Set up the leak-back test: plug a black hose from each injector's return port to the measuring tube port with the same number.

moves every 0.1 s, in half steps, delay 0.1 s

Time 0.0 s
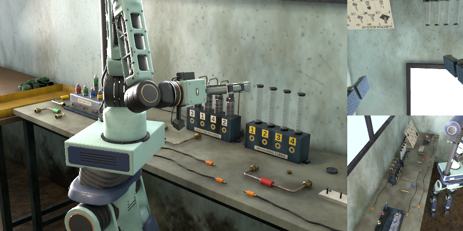C517 R540573555580507560441524577138e467495559

hold
B499501503
B498502510
B496505520
B494508531
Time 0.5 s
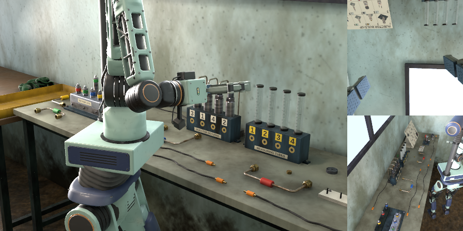C517 R540573558578507562438524575138e467495560

B492510540
B490512549
B488513557
B487514564
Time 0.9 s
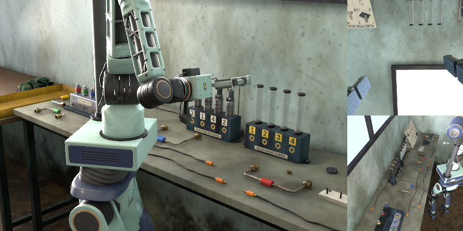C517 R541573576568507573428524565138e469495568

B486516570
B485518575
B484518578
B483518579
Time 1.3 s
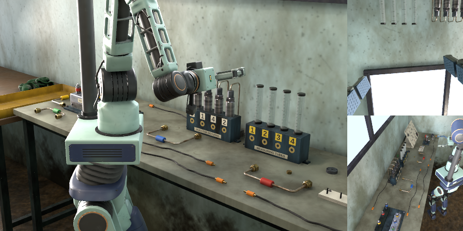C517 R537573604550507586415524548138e468495579

B483519580
B483519580
B484518577
B485517574
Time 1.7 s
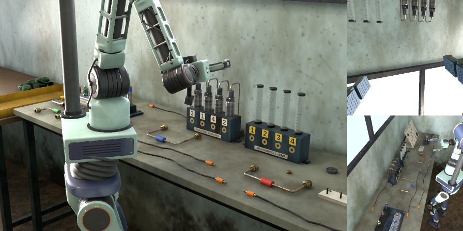C517 R525573632528507596406524526138e465495591

B486515569
B487514562
B489513555
B491511547
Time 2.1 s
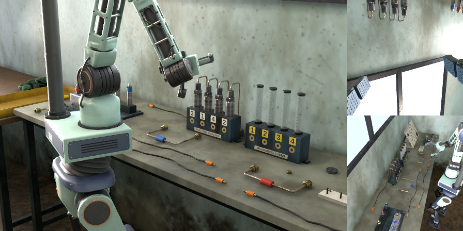C517 R512573651510507599403524508138e460495600

B492509539
B494507529
B496505519
B499502509
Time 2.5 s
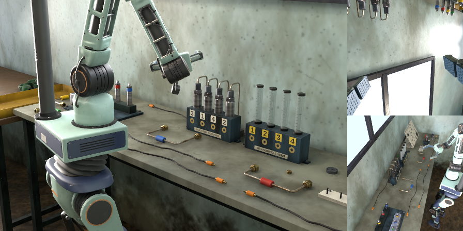C517 R504573660500507600403524499138e457495604

hold
hold
hold
hold
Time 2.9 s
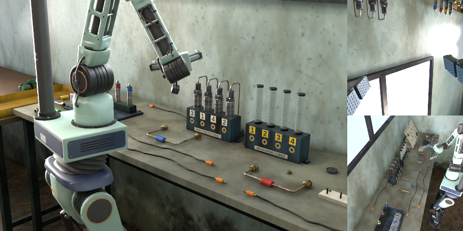C517 R504573660500507600403524498138e457495604

R505510502499496503460
R512522501494494505460
R516528501486490503460
R514530502478488500460
